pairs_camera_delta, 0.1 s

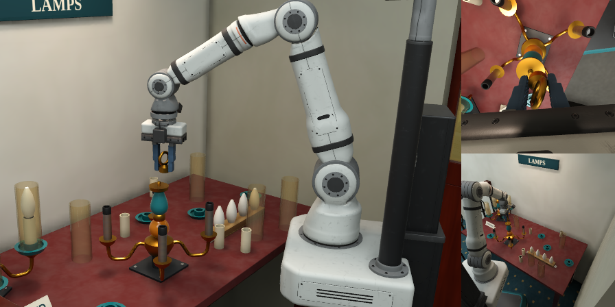R -178 34 1528, -3 95 31, 98 9 -20, 28. Camera 809, 4 -95 -30

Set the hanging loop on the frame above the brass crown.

position x=-5 y=+4 z=-2 rotation rx=-0.3 ry=-1.8 rz=-0.5 grip=-5
